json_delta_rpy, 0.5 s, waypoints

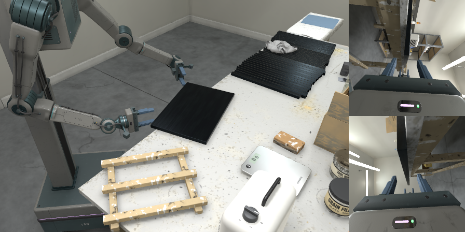R 438 -142 7, 97 25 0, 0 0 -100, 56. L 631 173 10, 14 -99 0, 0 0 100, 56. Camera 442 -1242 854, 7 79 -61, 99 -10 -1

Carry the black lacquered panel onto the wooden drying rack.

{"right": {"position": {"x": 63.4, "y": 16.8, "z": 2.6}, "rotation": {"roll": -0.1, "pitch": 0.0, "yaw": 0.5}, "grip": 0.37}, "left": {"position": {"x": 17.5, "y": -62.9, "z": -0.1}, "rotation": {"roll": -0.1, "pitch": 0.0, "yaw": 1.6}, "grip": 0.41}}
